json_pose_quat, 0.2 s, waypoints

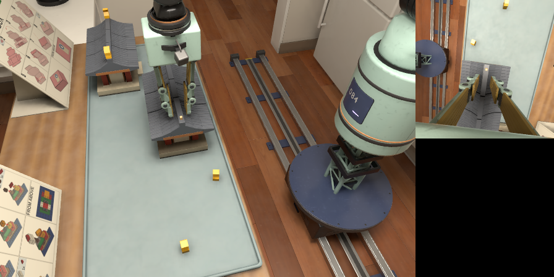R 756 37 186, 0 0 -100, 100 -1 0, 36. Camera 820 652 771, -15 -63 -76, -97 23 0
{"arm": {"position": [0.756, 0.037, 0.186], "rotation": [0.000, 0.711, 0.703, -0.001], "gripper": 0.036}}

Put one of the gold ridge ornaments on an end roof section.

{"arm": {"position": [0.756, 0.038, 0.208], "rotation": [0.000, 0.708, 0.706, -0.001]}}
